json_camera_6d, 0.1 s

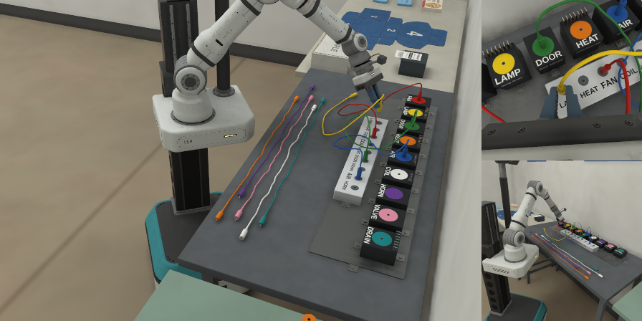R 486 -201 1773, 41 90 16, -69 42 -59, 12. Base. Camera 994, 0 -81 -59
{"arm": {"position": [0.486, -0.201, 1.773], "rotation": [0.598, -0.131, -0.791, -0.687, 0.424, -0.590], "gripper": 0.012}, "base": [0.000, 0.000, 0.000]}

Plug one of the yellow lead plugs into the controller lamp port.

{"arm": {"position": [0.489, -0.185, 1.780], "rotation": [0.598, -0.131, -0.791, -0.686, 0.427, -0.589], "gripper": 0.000}, "base": [0.000, 0.000, 0.000]}
